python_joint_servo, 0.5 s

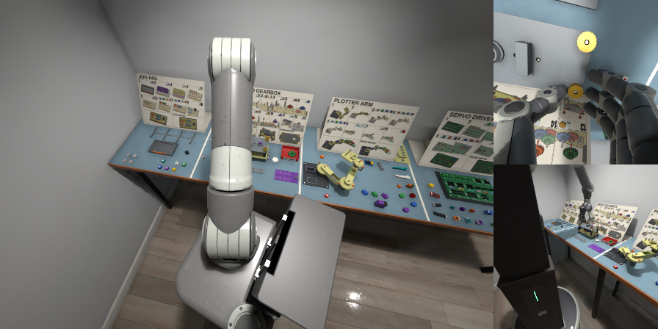R joints 66 45 2 92 -12 50 -101, 327 -539 115, 3 1 -100, 92 39 4, 29, tips 0 -27 175, 30 25 178, 0 25 178, -30 25 178. Torso joints 866. Base. Head -64 56. Camera -29 92 873, 25 -50 -83, -90 -44 0
arm.servo_j([1.146, 0.779, 0.028, 1.601, -0.209, 0.880, -1.769])
arm.gripper.move(0.029)
arm.move_thumb(0.000, -0.027, 0.175)
arm.move_index(0.030, 0.025, 0.178)
arm.move_middle(0.000, 0.025, 0.178)
arm.move_ring(-0.030, 0.025, 0.178)
torso.move(0.866)
base.move(0.000, 0.000, 0.000)
head.move(-1.118, 0.976)

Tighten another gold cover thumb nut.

arm.servo_j([1.292, 0.813, 0.243, 1.562, -0.466, 0.957, -2.675])
arm.gripper.move(0.020)
arm.move_thumb(0.000, -0.023, 0.175)
arm.move_index(0.030, 0.020, 0.178)
arm.move_middle(0.000, 0.021, 0.178)
arm.move_ring(-0.030, 0.020, 0.178)
